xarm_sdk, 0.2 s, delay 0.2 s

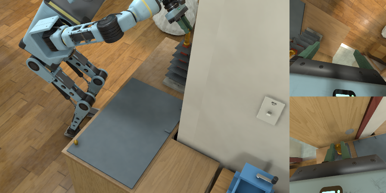R 692 -64 1116, 70 -22 -68, -30 -95 0, 19. L 567 162 1130, 0 0 -100, 0 100 0, 110. Base. Camera 854 -1401 2143, -17 64 -75, 96 29 2
right.set_servo_cartesian([692.3, -64.0, 1115.5, 179.7, -47.0, -17.2])
right.set_gripper_position(150)
left.set_servo_cartesian([566.5, 162.1, 1130.0, -180.0, 0.0, 179.9])
left.set_gripper_position(850)
base.move(0.0, 0.0, 0.0)

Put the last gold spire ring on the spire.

right.set_servo_cartesian([692.1, -64.0, 1114.6, 179.7, -46.9, -17.2])
right.set_gripper_position(243)
left.set_servo_cartesian([566.5, 162.1, 1130.1, -180.0, 0.0, 179.9])
